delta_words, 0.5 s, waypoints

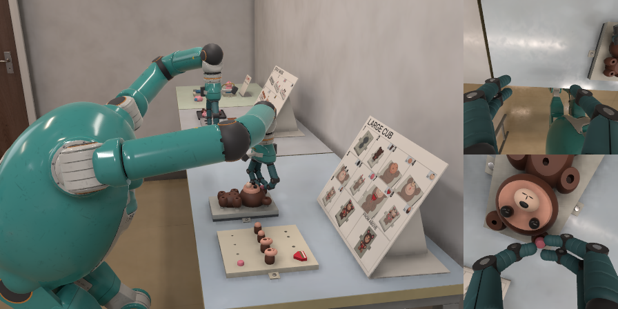R 87 547 1283, 0 100 1, -57 -1 82, 6, tips 0 -14 130, 12 13 131, -12 6 130. L -66 402 1488, 0 100 0, 15 0 -99, 94, tips 0 56 146, 12 -55 147, -12 -55 147. Base. Camera 596, -1 32 95, 100 2 0

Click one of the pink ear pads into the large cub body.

R left 6 up 10 away 4 open 15t500493500i500508500m500512501 L right 0 open 1t500501500i500500500m500500500 B500500500
